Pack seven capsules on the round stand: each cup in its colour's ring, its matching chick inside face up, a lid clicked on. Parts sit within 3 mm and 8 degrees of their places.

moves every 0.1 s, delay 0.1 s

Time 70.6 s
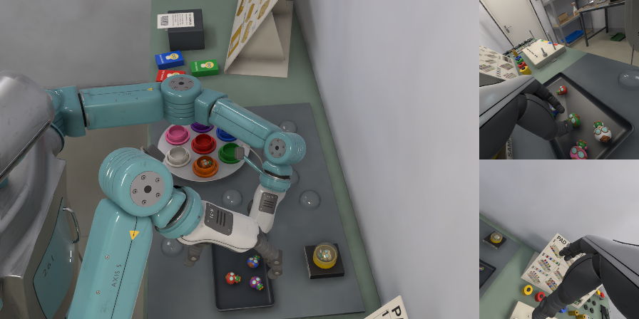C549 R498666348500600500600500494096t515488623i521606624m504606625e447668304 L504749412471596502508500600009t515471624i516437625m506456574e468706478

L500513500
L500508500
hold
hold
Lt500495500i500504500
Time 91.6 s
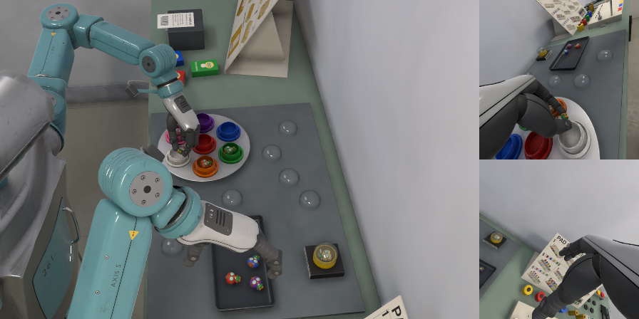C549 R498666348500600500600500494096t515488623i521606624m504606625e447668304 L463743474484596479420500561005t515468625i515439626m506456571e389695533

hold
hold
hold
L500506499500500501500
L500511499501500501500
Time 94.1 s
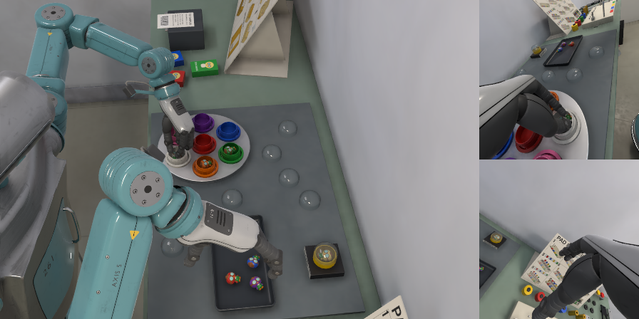C549 R498666348500600500600500494096t515488623i521606624m504606625e447668304 L459747475481596478422499562001t515466624i516443626m506456574e387695533

L501503500t500498499i500503499m500500498
L502503502m500500497
L502503503i500502499m500500497
L502500502t500500501i500497501m500500502
L501498501t500502501i500498501
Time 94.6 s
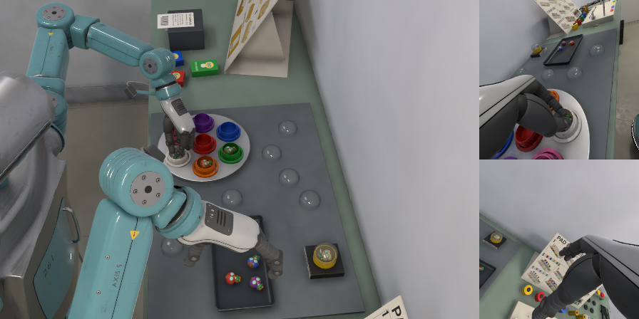C549 R498666348500600500600500494096t515488623i521606624m504606625e447668304 L460748476481596478422499563000t515463623i516446625m506456572e387695533

L500495500t500501500i500500499m500500501
L501493499t500501500i500499500
L503492496t500504500i499495500m500500499
L508494488t500506501i499492501m500500501
L513497480499499500500t500505500i499493500
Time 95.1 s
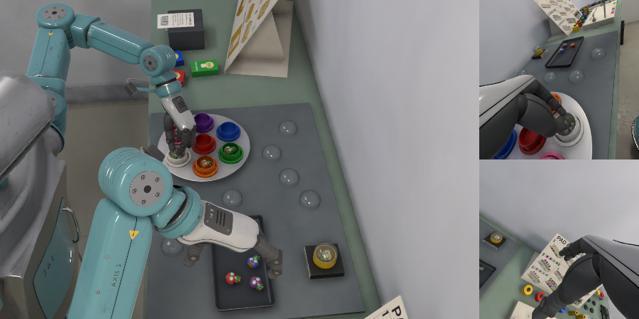C549 R498666348500600500600500494096t515488623i521606624m504606625e447668304 L461745476481596478422499562000t515465624i516443625m506456573e388695533

L521499469t500503500
L527500461500498500500
L530501456
L530501455500497500500
L531501455e555512485
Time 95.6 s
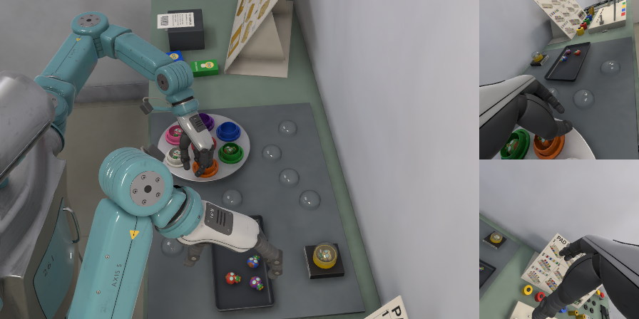C549 R498666348500600500600500494096t515488623i521606624m504606625e447668304 L474745456481595477421499561009t515470624i515437625m506456575e408700532

L531501455500497499500
L531502454
L530503454500498500500
L531503455499497500500
L531503455499497499500
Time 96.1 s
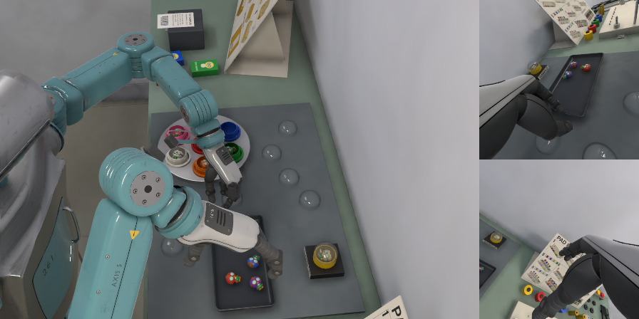C549 R498666348500600500600500494096t515488623i521606624m504606625e447668304 L490746432482595477418498557009t515470624i515437625m506456575e437707520

L531503455500498499500
L530503455500498499500e536502460
L528504459500498499500
L524503466500498499500
L517503476500498500500
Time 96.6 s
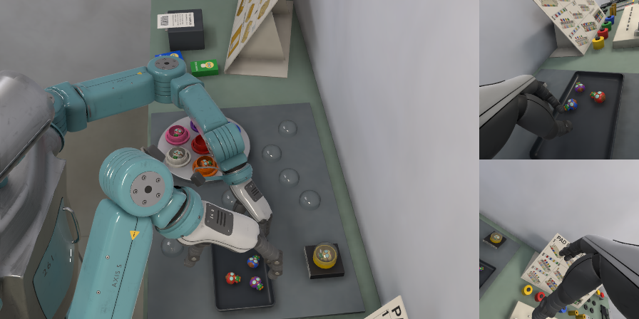C549 R498666348500600500600500494096t515488623i521606624m504606625e447668304 L504747411483596476416499555009t515470624i515437625m506456575e457709500

L510502486
L505501494
hold
hold
hold
L500507501499500499500
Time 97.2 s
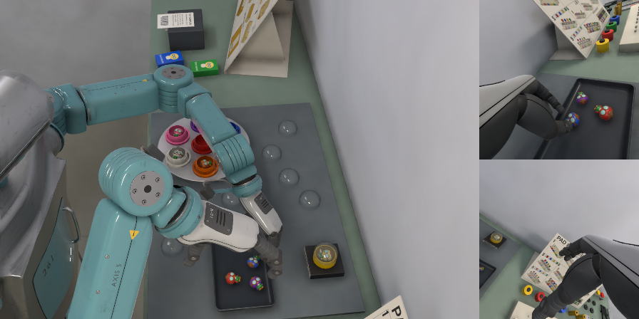C549 R498666348500600500600500494096t515488623i521606624m504606625e447668304 L509748404483596476415499553009t515470624i515437625m506456575e461710492

L500513501
L500515501499499499500
L500512501500499499500
L499507500
hold
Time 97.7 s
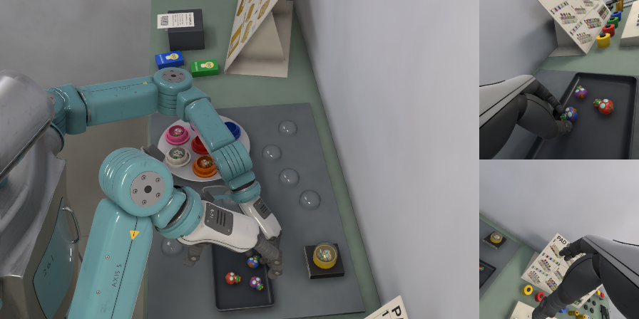C549 R498666348500600500600500494096t515488623i521606624m504606625e447668304 L509754404485596475415501552009t515470624i515437625m506456575e460713493

L500501500
Lt500497500i500502500
Lt500495500i500504500
Li500504500
Lt500499500i500501500
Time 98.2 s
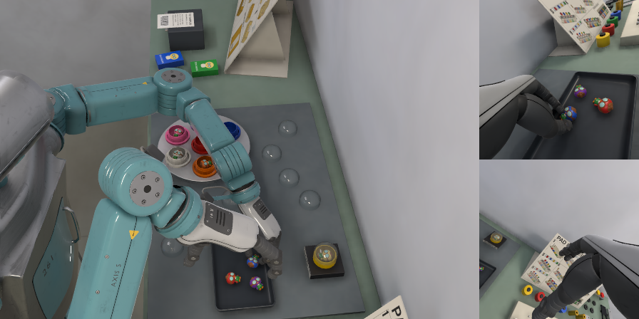C549 R498666348500600500600500494096t515488623i521606624m504606625e447668304 L509754404485596475415501552006t515468625i515438626m506456575e460713493

Lt500498499i501502499m500500498
Lm500500497
Lt500496499i501504499m500500497
hold
hold
L500497500
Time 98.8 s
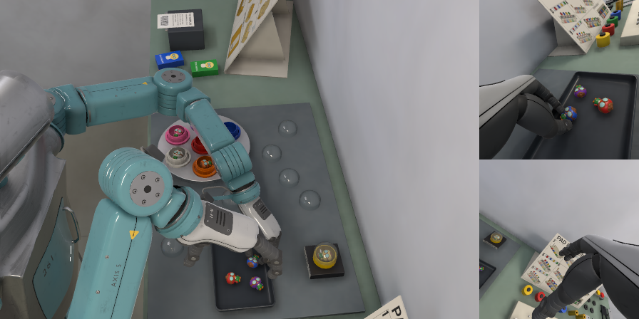C549 R498666348500600500600500494096t515488623i521606624m504606625e447668304 L509754404485596475415501552006t516468624i516439625m506456572e460713493

L500493500500500501500
L501487500
L500483500
L499481505501500499500
L498482513502501498500e497486509
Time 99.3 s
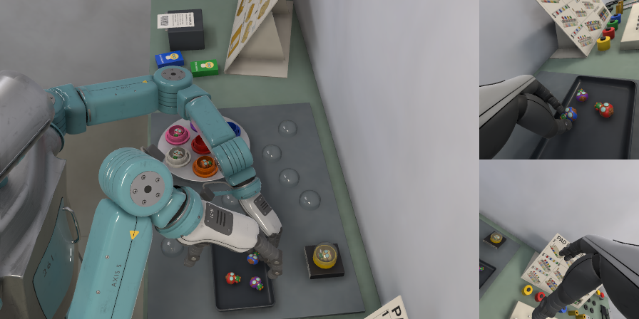C549 R498666348500600500600500494096t515488623i521606624m504606625e447668304 L509749404484595475415500552005t515468624i516439625m506456571e461711493

L496483526504502498500
L493484537506503497500
L491489546507504495500
L490495552508504495500
L489498555508504495500
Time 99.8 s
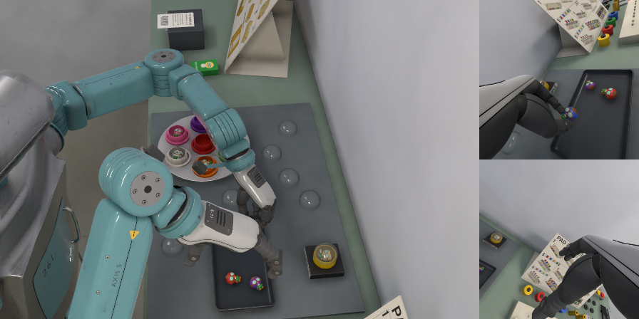C549 R498666348500600500600500494096t515488623i521606624m504606625e447668304 L507741420489598483417500556005t515468624i516439625m506456571e455705503

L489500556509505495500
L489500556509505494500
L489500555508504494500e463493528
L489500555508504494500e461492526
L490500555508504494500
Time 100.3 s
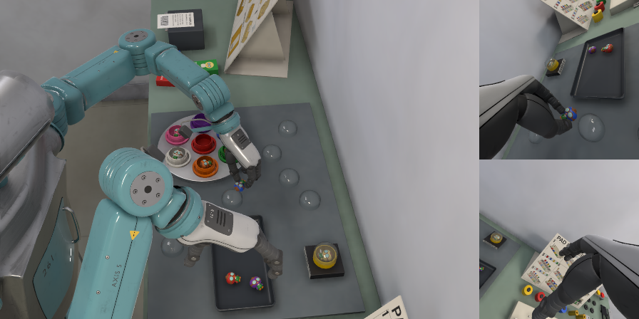C549 R498666348500600500600500494096t515488623i521606624m504606625e447668304 L501741450499600499422500562005t515468624i516439625m506456571e437703520

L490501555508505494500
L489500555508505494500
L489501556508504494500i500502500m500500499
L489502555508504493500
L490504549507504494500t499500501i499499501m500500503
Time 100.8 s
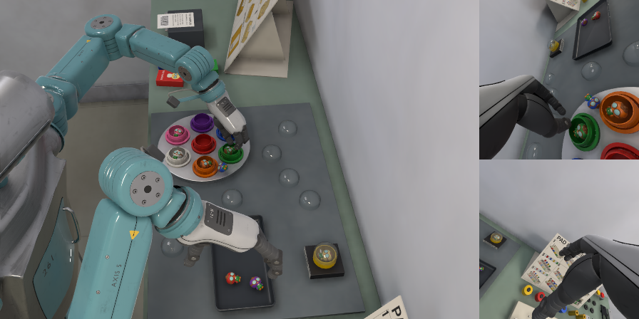C549 R498666348500600500600500494096t515488623i521606624m504606625e447668304 L496741479512599512427500568001t516465624i516442625m506456571e415701531

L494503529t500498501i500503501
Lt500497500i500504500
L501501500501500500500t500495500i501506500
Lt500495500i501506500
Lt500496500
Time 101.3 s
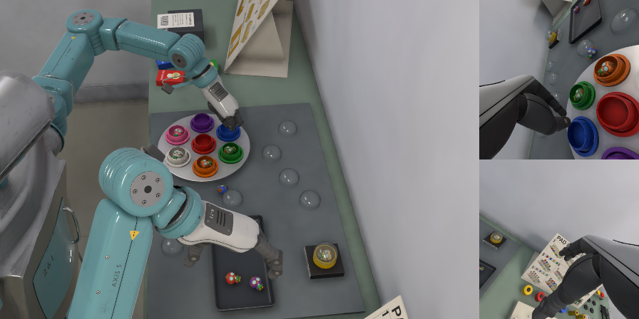C549 R498666348500600500600500494096t515488623i521606624m504606625e447668304 L494742493518597518430500571000t515462624i516445626m506456574e405699533

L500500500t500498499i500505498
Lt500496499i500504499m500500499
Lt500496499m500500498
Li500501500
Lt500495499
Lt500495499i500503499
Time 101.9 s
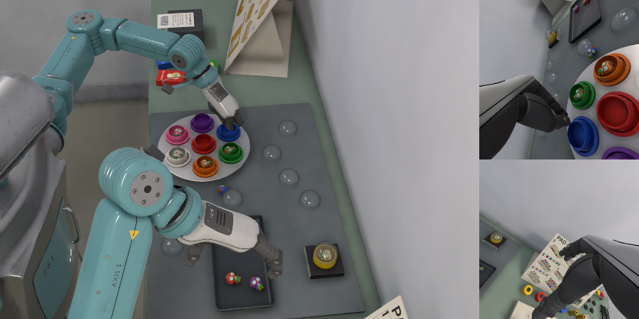C549 R498666348500600500600500494096t515488623i521606624m504606625e447668304 L494742493518597518430500571000t515460625i517449626m506456572e405699533

L501499500
L507494501497500503500t500500499i500499500
L514489502494500506500t500509500i499490501m500500501
L521486502491500508500t500514500i499485500m500500502
L525485503490500509500
L523487502491500509500
